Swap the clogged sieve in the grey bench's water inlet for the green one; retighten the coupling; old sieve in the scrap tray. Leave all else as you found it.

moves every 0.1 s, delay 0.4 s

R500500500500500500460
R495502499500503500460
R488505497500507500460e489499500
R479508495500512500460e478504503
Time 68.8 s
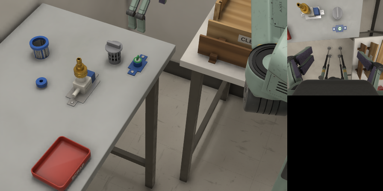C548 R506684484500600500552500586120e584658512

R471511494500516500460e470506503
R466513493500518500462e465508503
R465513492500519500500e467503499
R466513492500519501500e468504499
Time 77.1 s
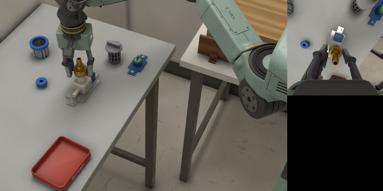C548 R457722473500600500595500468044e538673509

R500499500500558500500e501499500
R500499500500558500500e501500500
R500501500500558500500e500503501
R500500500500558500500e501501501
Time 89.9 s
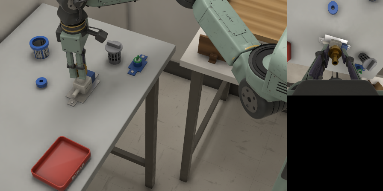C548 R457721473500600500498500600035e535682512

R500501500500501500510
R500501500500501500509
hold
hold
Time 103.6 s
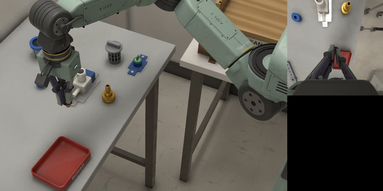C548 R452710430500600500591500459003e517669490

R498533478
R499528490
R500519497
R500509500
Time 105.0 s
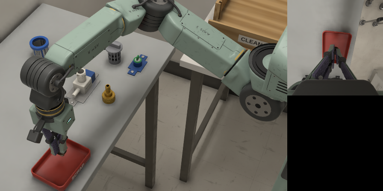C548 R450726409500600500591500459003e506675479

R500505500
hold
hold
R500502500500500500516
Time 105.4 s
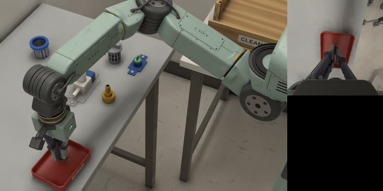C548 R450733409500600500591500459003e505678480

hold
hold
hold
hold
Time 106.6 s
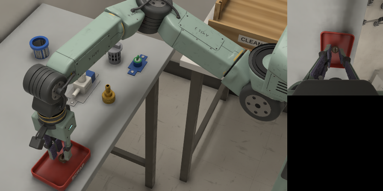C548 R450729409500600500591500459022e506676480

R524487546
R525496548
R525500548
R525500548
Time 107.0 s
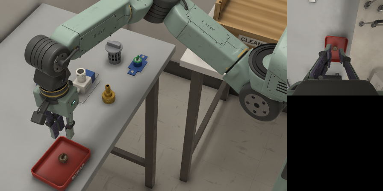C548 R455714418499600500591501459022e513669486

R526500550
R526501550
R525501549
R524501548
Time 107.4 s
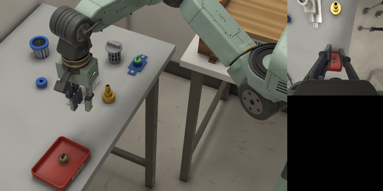C548 R465712438499600500591501459022e528670501

R525500549
R526500549
R526500549
R525501548e543503511
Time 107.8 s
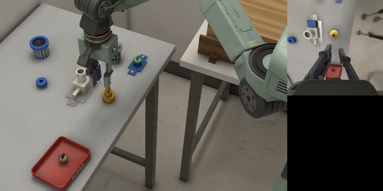C548 R476713458499600500591501459022e545673513

R525502549e547497507
R524507546e542502506
R522517542e537512507
R517529533e532506503
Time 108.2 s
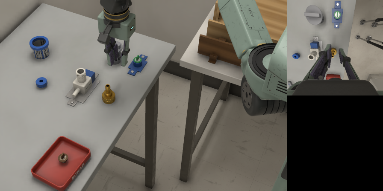C548 R487713479499600500591500459022e563677520

R510538520e522504501
R504535508
R501527502
R500515500
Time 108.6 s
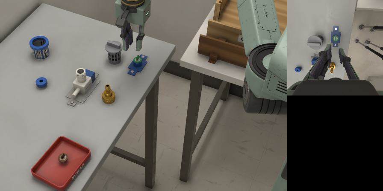C548 R496719496500600499591500459022e580680523

R500506500
hold
hold
hold
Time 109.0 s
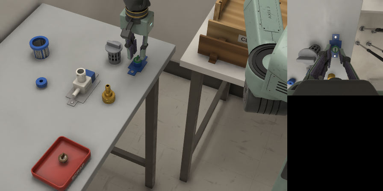C548 R497731498500600500591500459022e583683524

hold
R500502499500500500494
R500503499500500500478
hold
R500501500
hold
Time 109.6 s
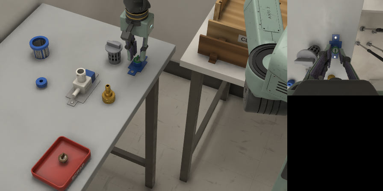C548 R497731498500600500591500459021e582683524

hold
hold
hold
hold
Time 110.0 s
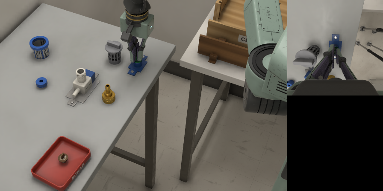C548 R497732498500600500591500459003e582683524

R500499500
R500493500
R500485500
R500473500
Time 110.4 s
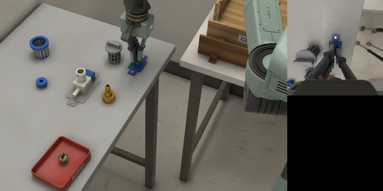C548 R497732498500600500591500459003e582683524

R498463499
R491457494
R483457489
R471470482
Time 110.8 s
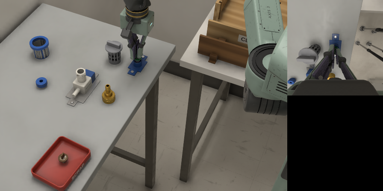C548 R497726498500600500591500459003e582681523

R461485476
R456495472
R454499471
R455501472
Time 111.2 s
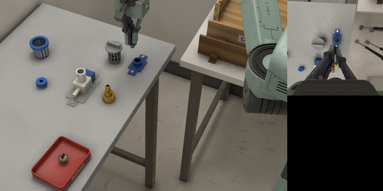C548 R490710494500600500591500459003e574672520

R455502472
R458505474
R464509477
R477514486
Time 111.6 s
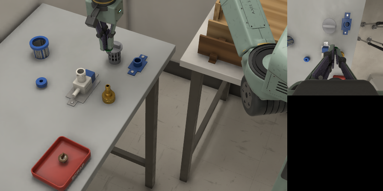C548 R471709482501600500591499459003e553668514

R490516494
R497511499
hold
hold
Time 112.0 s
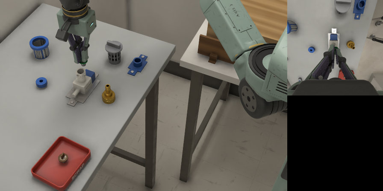C548 R457712473501600500591499459003e538669508

hold
hold
R501501501
R501503501
R500505500
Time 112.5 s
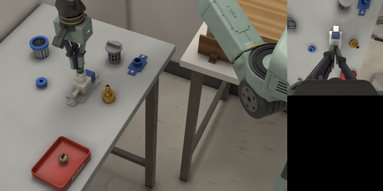C548 R456714473500600500591500459003e538670508

R500506500
R500506500
R500505500
R500505500
R500505500
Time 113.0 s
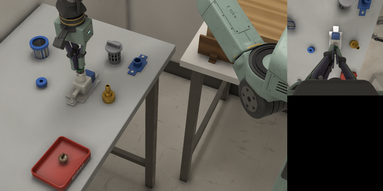C548 R456716473500600500591500459003e538671509

R500505500
R500505500
R500504500
R500500500
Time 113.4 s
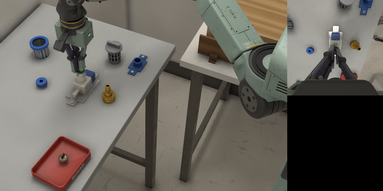C548 R457718473500600500591500459003e538672509

hold
hold
hold
hold
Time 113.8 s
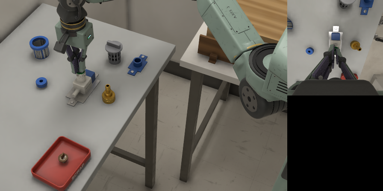C548 R457719473500600500591500459003e538672509

hold
R500500500500500500516
hold
hold
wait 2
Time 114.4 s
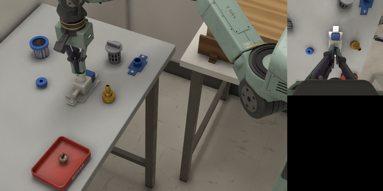C548 R457719473500600500591500459005e538672509

hold
R500498500500500500534
R500491500500499500500
R503484498500496500500
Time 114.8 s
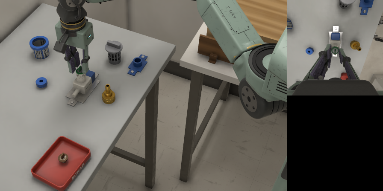C548 R457719473500600500591500459022e538672509

R515481492500491500500
R527484487500486500500
R536492482500482500500
R538504481500482499500
R532519484500483499500
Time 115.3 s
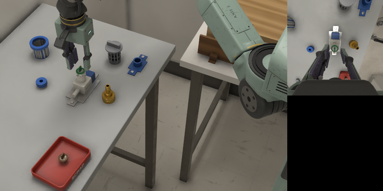C548 R459714471500600500594500465041e539670509

R523527489499484499500
R512526494499487499500
R504519498500492499500
hold
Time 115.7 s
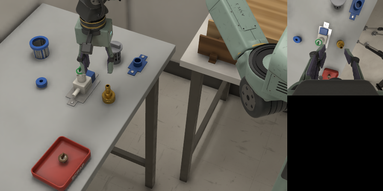C548 R473714464499600501599501489056e547671513

R500503499
hold
hold
hold
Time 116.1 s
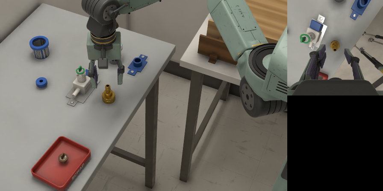C548 R476723463500600500600500502056e548676516

R500508500499496500500
R500518500499491500500
R500528500500487500500
R500533500500484500500
R500529499500486500500
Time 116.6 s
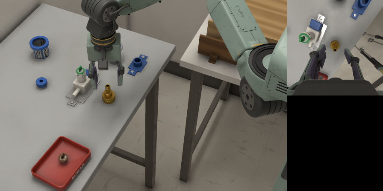C548 R476723463500600500600500504056e548677516

R500521500500490500500
R501510500500495501500
hold
R500500500
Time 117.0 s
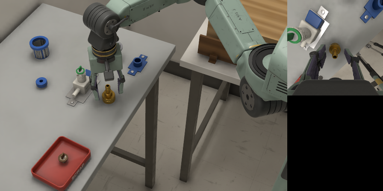C548 R476736463501600500597500523056e547685518

hold
hold
hold
R499500500500500500488
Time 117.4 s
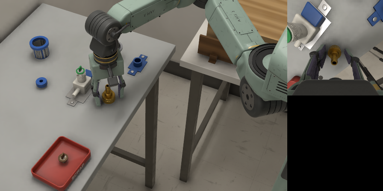C548 R476738463500600500596500528056e547686519

R499500501500500500460
R499500501500500500460
R500500500500500500460
R500500499500500500460
R500500500500500500463
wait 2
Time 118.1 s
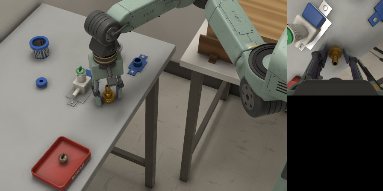C548 R476738463500600500596500528041e547686519

hold
R500499500
R500492500500498500500
R500483500500495500500
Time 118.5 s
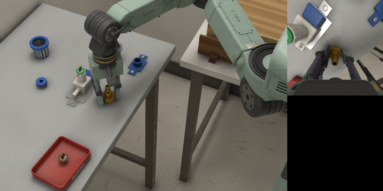C548 R476738463500600500596500528035e547686519

R500473500500489500500
R500466500500484499500
R499462500500482499500
R498462501500481500500
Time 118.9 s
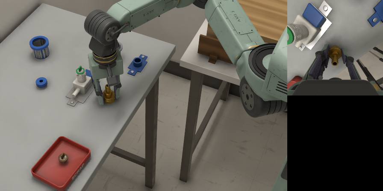C548 R476736463500600499596500529035e547685518

R493465503500481500500
R488468506500481500500
R479477510501482500500e487490490
R473485514501482500500e489485489
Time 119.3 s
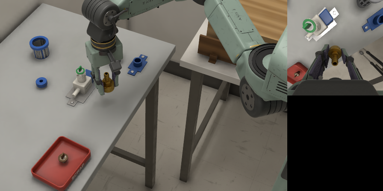C548 R476722463500600499587500549035e546681516

R469494516501482500500e487490489
R469502516500482501500e484501492
R474513514500482501500
R482519510500484501500
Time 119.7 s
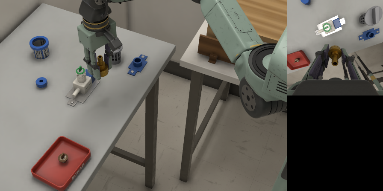C548 R469711466501600500570500571035e541676512

R491520505501489501500
R496515502
R499508500
R500503500500500500500
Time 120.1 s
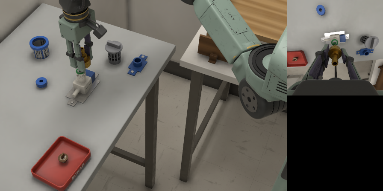C548 R458713472501600499550500587035e535679510

hold
hold
hold
R501502500
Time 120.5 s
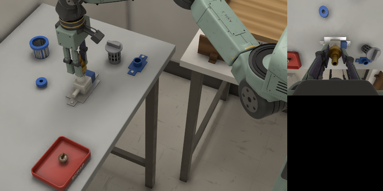C548 R456718473500600500544500590035e534681511

R501504500
R500506500
R500506500
R500506500
R500505500
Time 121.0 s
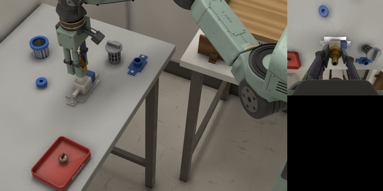C548 R457719473500600500544500590035e535682511

R500500500
hold
hold
hold
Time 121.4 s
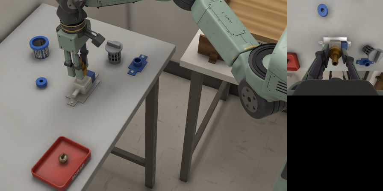C548 R457721473500600500544500590035e535682512

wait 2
R500500500500504500500
R500500500500523500500
R500501500500544500500
R500501500500555500500
R500501500500558500500
R500501500500558500500
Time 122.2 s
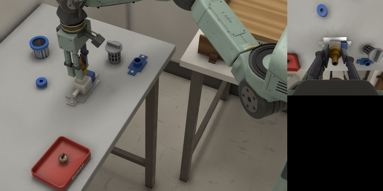C548 R457721473500600500555500583035e535682511

R500501500500559500500
R499501500500559500500
R499501500500558500500
R499501500500559500500e501496499
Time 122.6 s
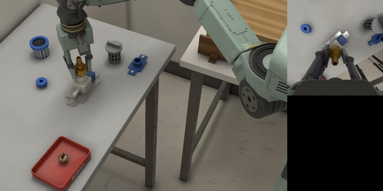C548 R457721473500600500598500519035e537677511

R499501500500560500500
R499501500500559500500e498504501
R499501500500557500500
R499501500500558500500e498503500
